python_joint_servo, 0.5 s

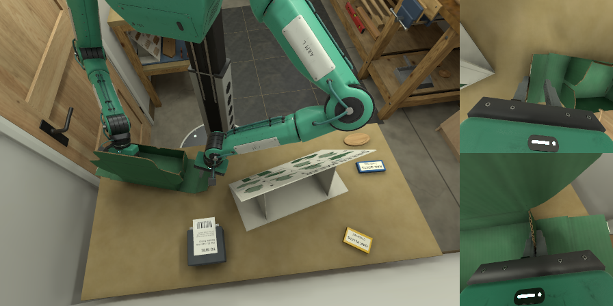R joints 3 28 -47 102 -2 -57 44, 476 -141 18, 56 10 -82, 19 -98 0, 2. L joints 48 53 -100 113 38 -47 86, 403 196 58, 18 -25 -95, 11 -96 27, 33. Torso joints 926. Base. Camera 668 437 876, -42 -20 -89, -33 94 -6
right.servo_j([0.059, 0.489, -0.812, 1.784, -0.034, -0.999, 0.772])
right.gripper.move(0.002)
left.servo_j([0.837, 0.920, -1.737, 1.974, 0.664, -0.826, 1.493])
left.gripper.move(0.033)
torso.move(0.926)
base.move(0.000, 0.000, 0.000)

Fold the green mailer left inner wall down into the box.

right.servo_j([0.061, 0.484, -0.814, 1.772, -0.029, -1.003, 0.771])
right.gripper.move(0.001)
left.servo_j([0.856, 0.771, -1.761, 1.961, 0.576, -1.087, 1.624])
left.gripper.move(0.032)
torso.move(0.924)
